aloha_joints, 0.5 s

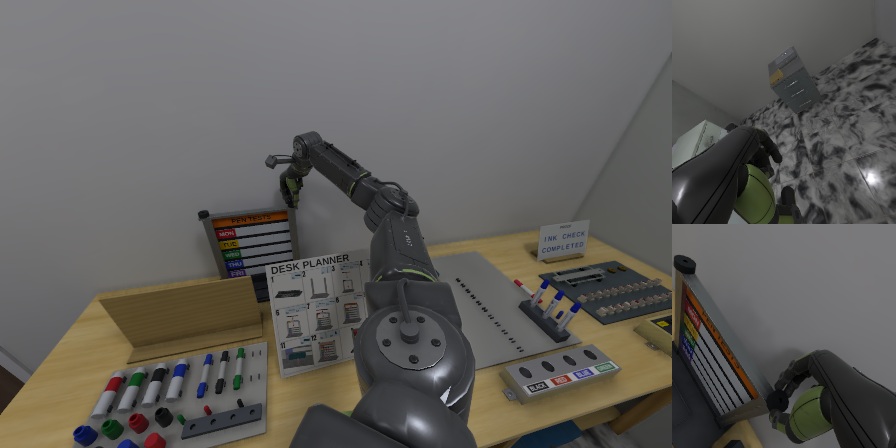R joints 80 77 -58 59 71 -72 7, 480 -684 328, -2 -1 -100, 88 -48 -1, 22, tips 15 29 124, 24 66 125, 6 65 126, -10 40 60, -21 40 54. L joints 102 71 -86 77 62 -84 52, 521 565 351, -2 -3 -100, -66 -75 4, 19, tips 17 -23 106, 17 -71 108, 6 -44 74, -10 -40 66, -21 -39 60. Torso joints 467. Base. Head -66 31. Camera 59 -83 679, 34 -78 -52, -92 -40 0
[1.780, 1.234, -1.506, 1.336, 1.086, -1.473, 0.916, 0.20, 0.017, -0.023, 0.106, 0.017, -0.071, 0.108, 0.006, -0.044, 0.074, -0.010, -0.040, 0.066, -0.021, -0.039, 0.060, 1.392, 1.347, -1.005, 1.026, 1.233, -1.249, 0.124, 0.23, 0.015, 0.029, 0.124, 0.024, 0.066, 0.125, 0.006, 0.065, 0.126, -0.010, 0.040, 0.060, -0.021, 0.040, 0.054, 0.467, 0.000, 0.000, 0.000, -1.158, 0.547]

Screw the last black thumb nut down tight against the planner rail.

[1.776, 1.236, -1.508, 1.338, 1.086, -1.468, 0.919, 0.20, 0.017, -0.023, 0.106, 0.017, -0.071, 0.108, 0.006, -0.044, 0.073, -0.010, -0.041, 0.065, -0.021, -0.039, 0.060, 1.473, 1.145, -1.090, 0.976, 0.687, -1.645, 1.148, 0.07, 0.017, 0.051, 0.117, 0.022, 0.057, 0.122, 0.006, 0.053, 0.120, -0.010, 0.042, 0.056, -0.021, 0.041, 0.051, 0.469, 0.000, 0.000, 0.000, -1.155, 0.547]
